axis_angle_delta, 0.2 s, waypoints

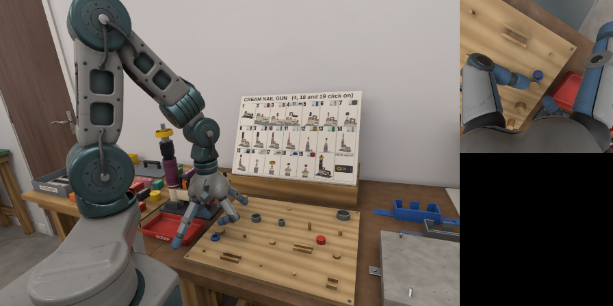R 388 -57 42, -1 -1 -100, 40 92 -1, 36, tips 0 -27 127, 124 0 138, 0 28 127, -123 0 138. Base. Camera -157 -351 446, 88 36 -31, 35 -93 -11

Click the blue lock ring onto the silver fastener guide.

position: 0.1 0.1 -0.4; rotation: -0.82 -0.48 0.33 0.3; thumb: 0.0 0.0 0.0; index: 0.0 0.0 0.0; middle: 0.0 0.0 0.0; ring: -0.1 0.0 -0.1
base: 0.0 0.0 0.0
